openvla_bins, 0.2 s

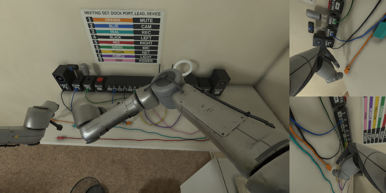R -105 120 689, 64 57 52, 10 -73 68, 10, tips 15 32 134, 16 69 136, 7 47 80, -11 43 71. L -523 108 699, -64 50 58, -6 73 -68, 7, tips 16 -34 134, 17 -68 135, 7 -46 80, -11 -43 71. Base. Head 0 47. Camera 631, 0 -68 -73

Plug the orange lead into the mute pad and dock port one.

129 133 130 128 113 113 25 128 128 128 128 128 128 128 128 128 128 128 128 129 130 130 128 128 128 24 128 129 128 128 127 128 128 128 128 128 128 128 128 128 128 128 128
